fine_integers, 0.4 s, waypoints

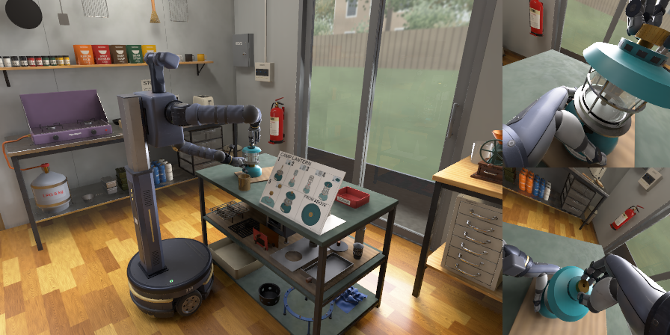R 568 -137 961, 0 -1 -100, 55 83 -1, 21, tips 14 27 124, 21 65 125, 4 62 125, -13 59 121, -28 60 109. L 562 -126 788, 43 -70 -57, -85 -52 1, 96, tips 16 20 119, 22 -110 122, 4 -112 123, -11 -110 121, -28 -102 103. Base. Camera -607 -1649 1503, 57 74 -35, 79 -61 -1
56809,-13702,96145,-9080,-30066,102,2067,1382,2748,12363,2139,6464,12511,361,6166,12474,-1287,5856,12121,-2768,6049,10908,56232,-12562,78763,21286,-11847,11102,9600,1611,2020,11950,2179,-10990,12180,450,-11176,12317,-1135,-10952,12085,-2797,-10242,10335,0,0,0

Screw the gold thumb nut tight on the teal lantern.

56730,-13661,96094,-16548,-26658,16,608,1581,3148,12263,2103,6078,12419,375,6005,12394,-1287,5849,12123,-2760,6102,10908,56286,-12596,78594,21347,-11875,11142,9600,1076,1408,12105,2123,-10752,12264,499,-10432,12500,-1112,-10431,12223,-2803,-10279,10334,-3,1,-5
